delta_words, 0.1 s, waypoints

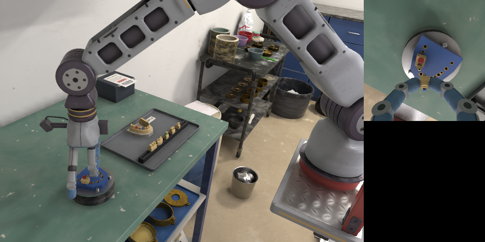R -186 499 567, -1 100 1, -12 -1 99, 126, tips 18 -98 131, 18 103 128, -18 12 147, -18 -13 147. Camera 588, 5 52 85, 100 -9 0

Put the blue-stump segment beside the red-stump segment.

R left 6 near 10 cw 1t500500500i500500499m500487494r500513495
